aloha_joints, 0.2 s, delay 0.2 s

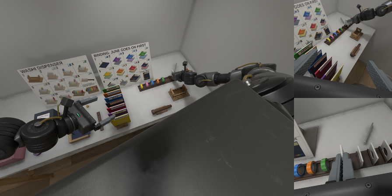R joints 19 64 -64 89 12 -28 -99, 535 -527 915, 78 -13 -61, -17 -99 -1, 3. L joints 57 42 -74 142 -41 -35 -98, 378 26 1159, 29 -80 -53, -95 -30 -6, 110. Torso joints 927. Base. Camera 108 -33 1605, 43 -25 -87, -50 -87 0
[0.986, 0.725, -1.286, 2.473, -0.713, -0.606, -1.714, 1.00, 0.333, 1.114, -1.113, 1.557, 0.209, -0.488, -1.734, 0.03, 0.927, 0.000, 0.000, 0.000]

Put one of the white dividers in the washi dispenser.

[0.985, 0.725, -1.286, 2.472, -0.712, -0.607, -1.716, 1.00, 0.102, 1.182, -1.175, 1.787, 0.590, -0.506, -1.844, 0.00, 0.927, 0.000, 0.000, 0.000]
